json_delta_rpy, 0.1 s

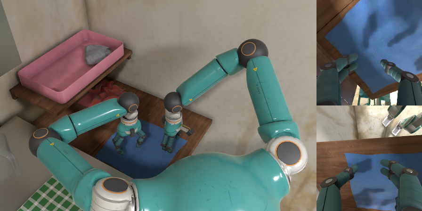R 412 -53 879, 6 -6 -100, -66 75 -9, 51, tips 0 -35 146, 12 34 147, -12 34 147. L 440 118 878, 0 3 -100, 11 -99 -3, 52, tips 0 35 145, 12 -34 146, -12 -34 147. Base. Camera -352 259 1848, 70 -22 -68, -29 -96 2

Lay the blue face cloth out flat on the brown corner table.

{"right": {"position": {"x": -5.6, "y": 5.4, "z": 0.3}, "rotation": {"roll": 0.6, "pitch": 0.6, "yaw": 0.0}}, "left": {"position": {"x": 15.9, "y": 3.7, "z": 0.5}, "rotation": {"roll": -0.2, "pitch": 0.1, "yaw": 5.1}}}
